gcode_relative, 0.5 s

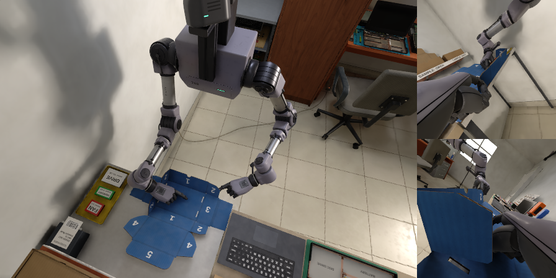R 482 -34 810, -1 29 -96, -2 96 29, 0, tips 33 78 94, 27 112 121, 5 40 64, -11 37 59, -27 36 54. L 357 213 815, 28 -34 -90, -57 70 -44, 0, tips 32 -78 95, 26 -110 122, 5 -40 64, -11 -37 59, -27 -36 55. Base. Camera 769 242 1921, -51 -18 -84, -35 94 1

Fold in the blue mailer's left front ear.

T1 M100 (index) 0.9 0.0 0.0
T2 G91 G1 X48.6 Y-31.3 Z30.0 A0.1 B0.1 C-11.4 S0.0
T2 M100 (index) -0.2 -1.1 -0.4
